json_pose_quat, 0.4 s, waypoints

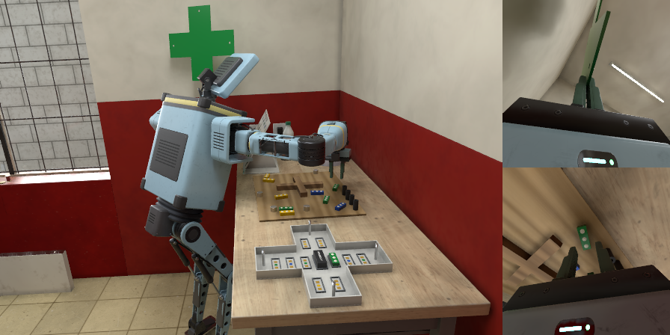R 413 -484 75, 0 -2 -100, 40 -92 1, 34. L 345 343 477, 7 3 100, -87 -49 8, 4. Base. Camera -855 -1374 635, 62 72 -32, 74 -67 -5
{"right": {"position": [0.413, -0.484, 0.075], "rotation": [0.008, 0.979, 0.206, -0.004], "gripper": 0.034}, "left": {"position": [0.345, 0.343, 0.477], "rotation": [0.503, 0.021, 0.033, 0.864], "gripper": 0.004}, "base": [0.000, 0.000, 0.000]}

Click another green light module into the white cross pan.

{"right": {"position": [0.413, -0.480, 0.027], "rotation": [0.008, 0.979, 0.206, -0.003]}, "left": {"position": [0.345, 0.342, 0.478], "rotation": [0.503, 0.023, 0.031, 0.864], "gripper": 0.000}}
